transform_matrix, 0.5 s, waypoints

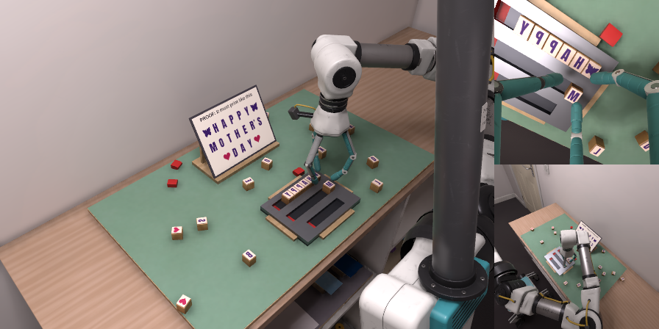R 449 -217 65, 0 -1 -100, 3 -100 1, 40, tips 0 -26 199, 23 13 200, -23 13 199. Base. Camera 17 447 780, 54 -52 -66, -69 -72 0
matrix: 0.999 0.034 -0.002 0.449 0.034 -0.999 -0.006 -0.217 -0.002 0.006 -1.000 0.065; gripper: 0.040; thumb: 0.000 -0.026 0.199; index: 0.023 0.013 0.200; middle: -0.023 0.013 0.199
base: 0.000 0.000 0.000

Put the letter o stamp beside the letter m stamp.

matrix: 0.972 0.233 0.003 0.594 0.233 -0.972 0.002 -0.180 0.004 -0.001 -1.000 0.062; thumb: 0.000 -0.025 0.199
